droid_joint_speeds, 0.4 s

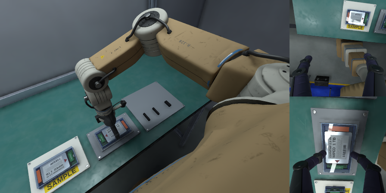R joints 93 14 -114 94 -67 1 -2, 376 -154 37, 0 0 -100, -99 15 0, 60, tips 0 -37 146, 0 40 146. L joints 136 32 -106 131 -71 34 -81, 283 214 272, 0 0 -100, 0 -100 0, 126, tips 0 75 146, 0 -74 147. Torso joints 567. Base. Camera 73 -55 577, 47 -47 -75, -70 -71 0

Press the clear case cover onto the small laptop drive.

[-0.04, -0.01, -0.02, -0.04, 0.03, -0.02, -0.03, 0.64, 0.000, 0.000, 0.000, 0.000, 0.000, 0.000, 0.00, 0.00, -0.01, -0.01, 0.00, 0.00, -0.01, 0.00, 0.000, 0.000, 0.000, 0.000, 0.000, 0.000, -0.001, 0.000, 0.000, 0.000]
